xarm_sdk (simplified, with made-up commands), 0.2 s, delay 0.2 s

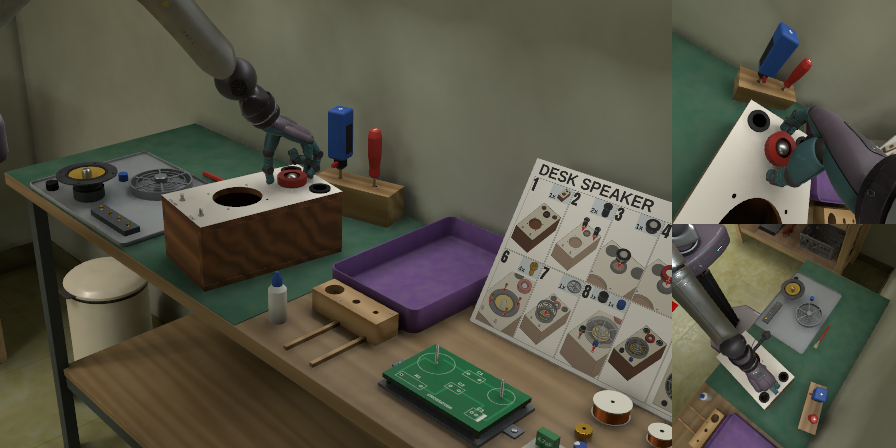R 628 -232 150, -2 0 -100, 97 -24 -1, 67, tips 15 6 125, 24 88 125, 7 88 126, -10 40 66, -21 39 59. Base. Camera -424 -1494 821, 62 66 -43, 73 -68 1
arm.set_servo_cartesian([627.6, -231.8, 150.2, -179.2, 0.5, 76.3])
arm.set_gripper_position(596)
arm.move_thumb(14.9, 5.8, 124.6)
arm.move_index(23.7, 88.2, 125.3)
arm.move_middle(6.7, 88.1, 125.5)
arm.move_ring(-9.7, 40.2, 65.9)
arm.move_little(-21.3, 39.0, 59.4)
base.move(0.0, 0.0, 0.0)

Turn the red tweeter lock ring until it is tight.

arm.set_servo_cartesian([630.6, -234.8, 152.6, -180.0, 0.1, 124.0])
arm.set_gripper_position(598)
arm.move_thumb(14.9, 6.1, 124.6)
arm.move_index(24.2, 88.2, 125.4)
arm.move_ring(-9.9, 40.0, 65.1)
arm.move_little(-21.5, 38.9, 58.8)
base.move(-0.1, -0.1, 0.0)
